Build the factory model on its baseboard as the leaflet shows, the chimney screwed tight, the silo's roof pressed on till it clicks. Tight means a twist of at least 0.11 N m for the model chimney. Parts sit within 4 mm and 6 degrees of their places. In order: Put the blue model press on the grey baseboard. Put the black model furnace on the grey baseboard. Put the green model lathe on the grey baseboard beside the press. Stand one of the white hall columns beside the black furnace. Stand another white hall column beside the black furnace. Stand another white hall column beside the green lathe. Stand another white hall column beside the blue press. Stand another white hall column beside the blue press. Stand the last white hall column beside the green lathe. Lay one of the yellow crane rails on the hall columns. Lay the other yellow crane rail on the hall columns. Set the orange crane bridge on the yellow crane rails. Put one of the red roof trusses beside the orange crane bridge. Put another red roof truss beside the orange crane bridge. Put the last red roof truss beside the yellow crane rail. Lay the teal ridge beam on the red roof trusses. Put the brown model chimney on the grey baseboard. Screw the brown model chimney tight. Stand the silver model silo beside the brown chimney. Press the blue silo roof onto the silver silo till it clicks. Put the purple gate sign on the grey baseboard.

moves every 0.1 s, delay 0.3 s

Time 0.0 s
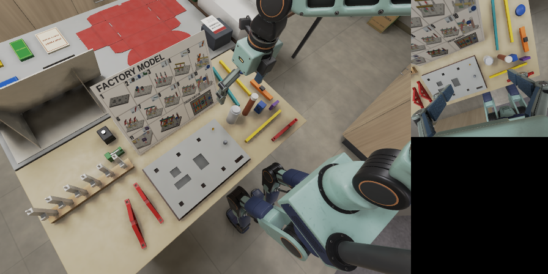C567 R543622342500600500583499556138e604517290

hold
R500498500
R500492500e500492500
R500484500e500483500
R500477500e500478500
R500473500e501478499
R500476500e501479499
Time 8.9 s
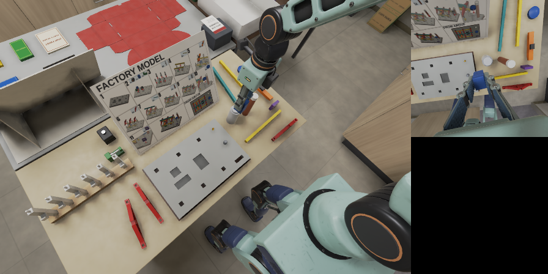C567 R546634339500600500569500572027e572499286

B499539504
B499540504
B499539504
B499539504
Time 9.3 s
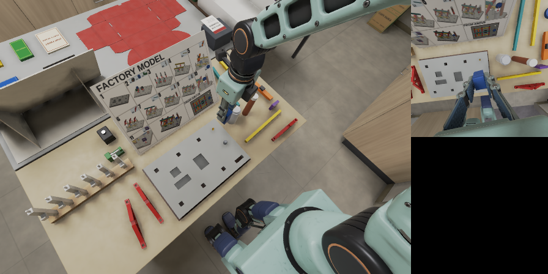C567 R532634328500600500568500573027e557499276

B499538504
B499537504
B499535503
B499534503
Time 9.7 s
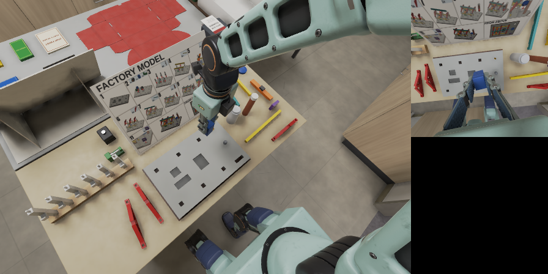C567 R517634317500600500567500574027e543499265

B499533504
B499532504
B499530503
B500528502
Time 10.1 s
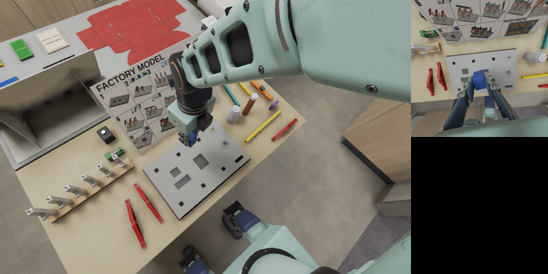C567 R504634306500600500566500575027e531499255

B500525502
B499523503
B499521503
B500518502
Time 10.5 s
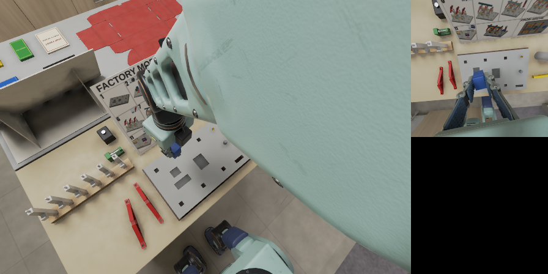C567 R493634297500600500566500575027e520499246

B500515501
R500500501499499500500 B500513501
B499510501
R500500500500500500500 B500507501
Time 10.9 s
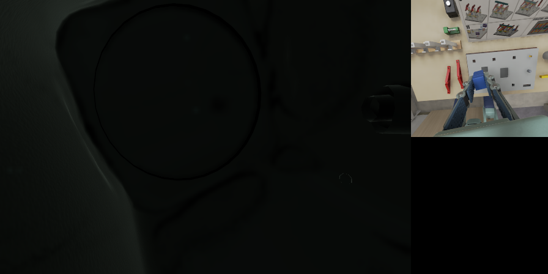C567 R485634291500600500565500576027e513499240

B500504501
hold
hold
R501501500500499500500
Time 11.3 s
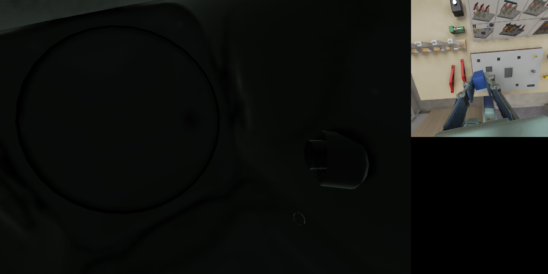C567 R481634288500600500564500577027e509499237

R503506501500491500500
R505513501500482500500
R508520502500472500500
R511525502500465500500
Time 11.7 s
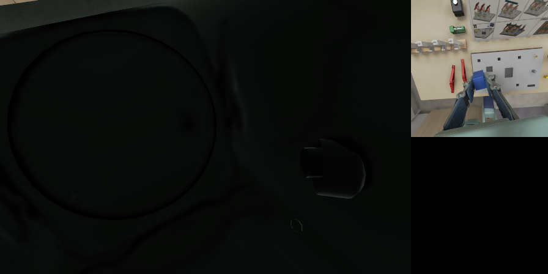C567 R481634288500600500564500577027e509499237

R512527502500462500500
R512527502501461500500
R512527503501461500500
R511527503500462500500
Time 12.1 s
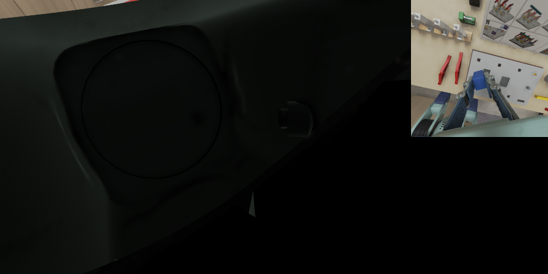C567 R484642288500600500530500596027e510502244

R511527503500462500500
R511526502500464501500
R508525501500476501500
R504522501501488500500
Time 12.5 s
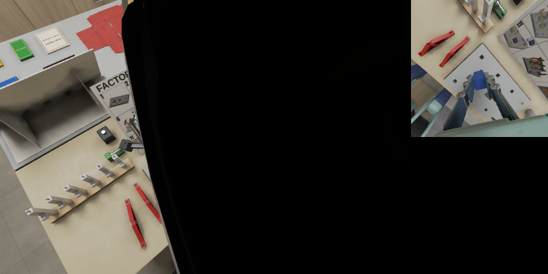C567 R489655289501600500471500596027e514509254

R501512500501496499500
hold
R500500500500500500500
R500500500
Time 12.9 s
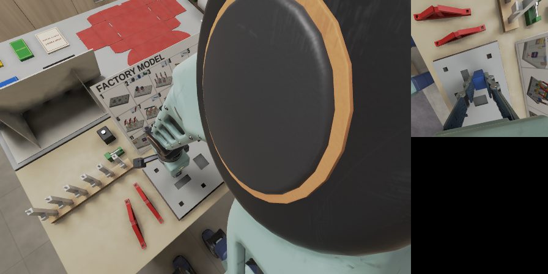C567 R493665290500600500438500578027e516516263

R500500500
hold
hold
R502502500
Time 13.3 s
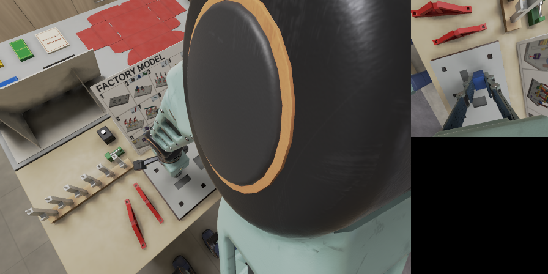C567 R492666290500600500437500578027e515516263

R504504500499500501500
R504505500
R502504501500500500500
R500504500
R499505500
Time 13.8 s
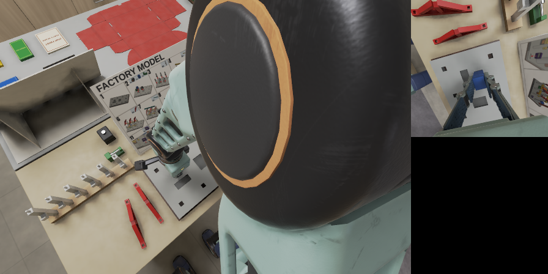C567 R493667290500600499437500577027e516517264

R500506500
R500506500
R500504500
hold
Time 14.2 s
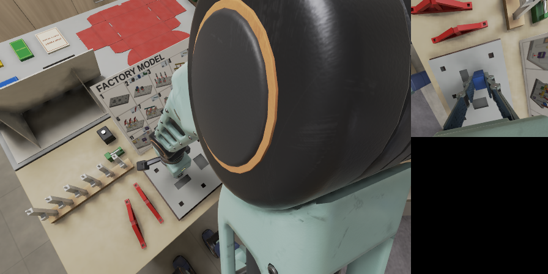C567 R494669290500600499437500578027e515518265

hold
hold
hold
R500501500500500500514
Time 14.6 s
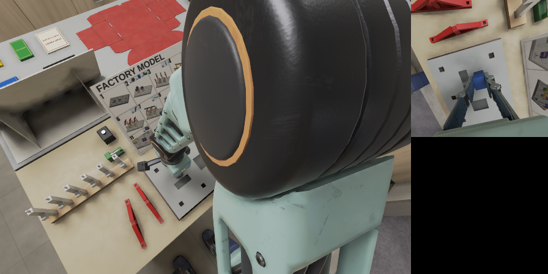C567 R494671290500600499437500578027e515520266

R500501500500500500511
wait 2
R500495500
R500486500
R499471500
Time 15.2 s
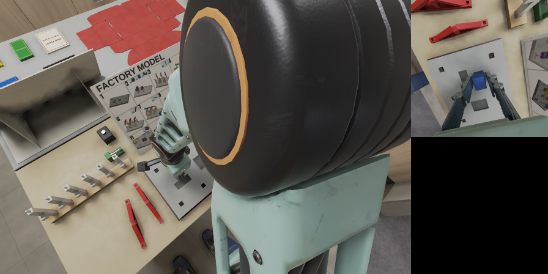C567 R494671290500600499437500578038e514520266

R497455500500501500500
R490445501500505500525
R480445501499511500500
R466454503499518500500
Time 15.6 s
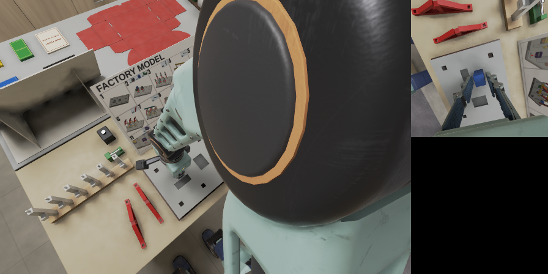C567 R493665290500600500437500577038e517515262

R453468505499525500500
R444483506499530500500
R440494509499533500500
R441499514500534500500
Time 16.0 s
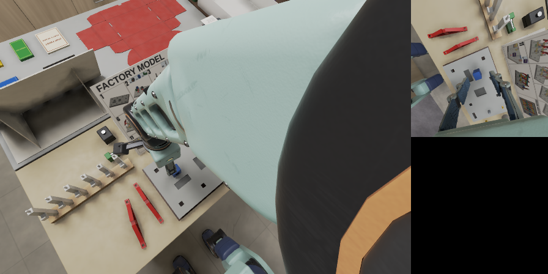C567 R485642291500600500450500587063e519504248

R443500521500534500500
R446500528500535500500
R451501534500534500500
R455504539501534501500
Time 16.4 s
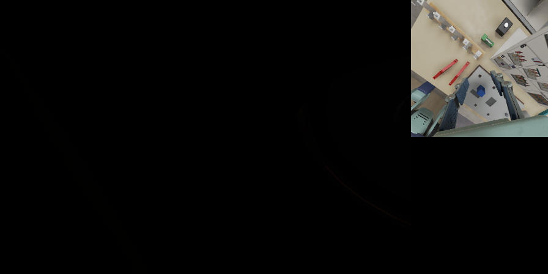C567 R461638295500600499496501600063e504508250

R459509542501532501500
R466518538501528501500
R472531532501523501500
R481542522502516500500
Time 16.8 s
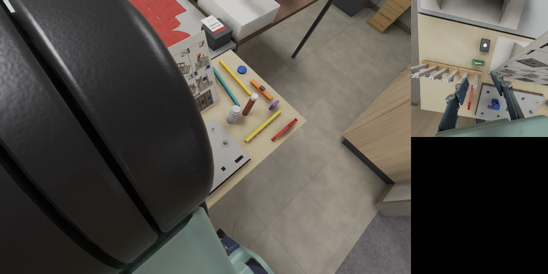C567 R439638309501600499546501589063e488521256

R489548514502509500500
R495543507501504501500
R499533504
R501519502
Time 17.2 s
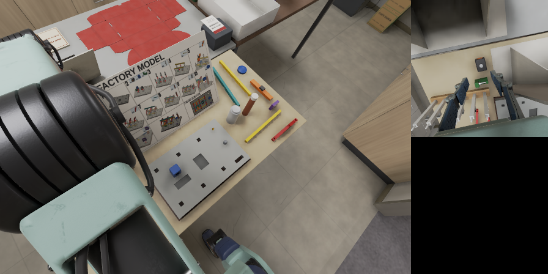C567 R426651323501600499574500567063e476541264

R501508500
hold
hold
hold
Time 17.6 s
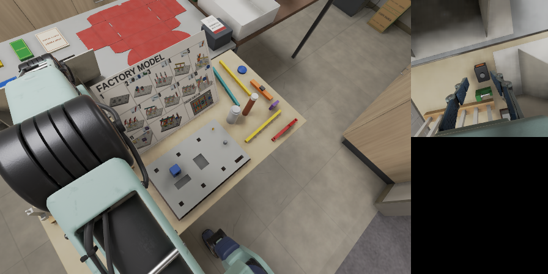C567 R425665325501600499576500565063e474552267

hold
R500489500500500500514
R500476500
R499458500
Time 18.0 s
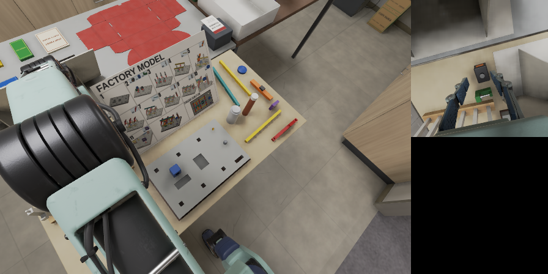C567 R425666325500600500576500565063e474552267

R500446499500500500500
R500438499
R501435500
R500437500
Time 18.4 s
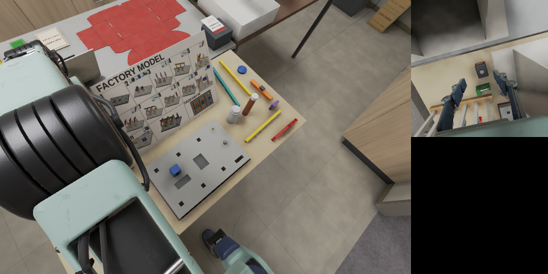C567 R425652325500600500576500565077e475546265

R500439500500503499500
R500454499501515498500
R500470500502528498500
R500486501502537498500
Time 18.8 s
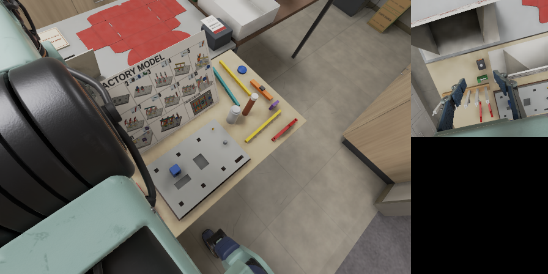C567 R425625325500600501577500564077e479532260

R500496501503539498500
R500500501505540498500
R500501501505540498500
R501500501505539499500
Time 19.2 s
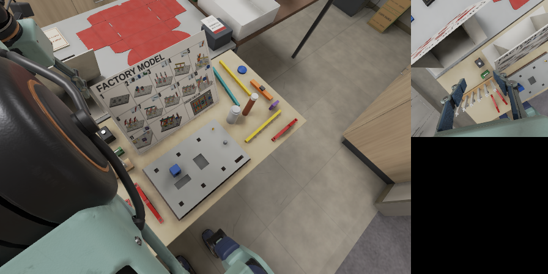C567 R425613325503600503597496525077e478528256

R501501501506540499500
R501504500507540500500
R500510500507537500500
R500526501505526500500
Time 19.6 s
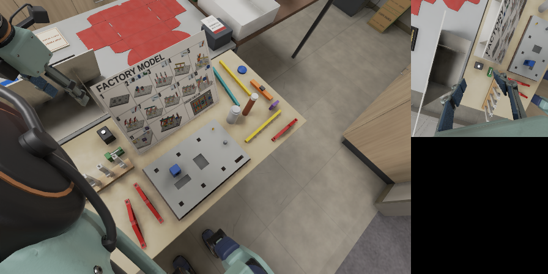C567 R426613325508599508594495465077e473529252

R500543501503513500500
R500551501501505500500
R499551500
R500550500
